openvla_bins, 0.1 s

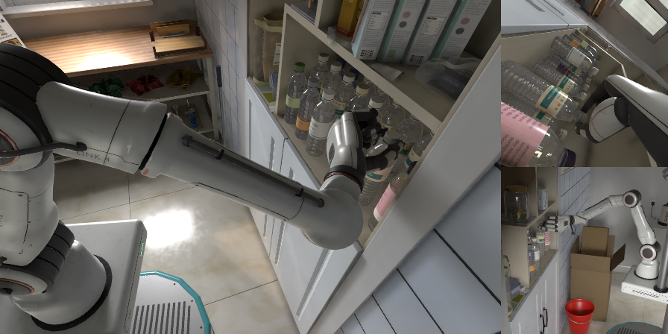R 299 -62 603, 91 -26 31, -40 -67 62, 11, tips 21 43 176, 22 88 178, 10 62 98, -14 57 88, -30 57 79. Base. Camera 613, 1 -69 -73

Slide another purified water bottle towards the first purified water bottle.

128 127 127 128 128 128 0 128 128 128 128 128 128 128 128 126 128 128 127 127 129 126 128 128 128
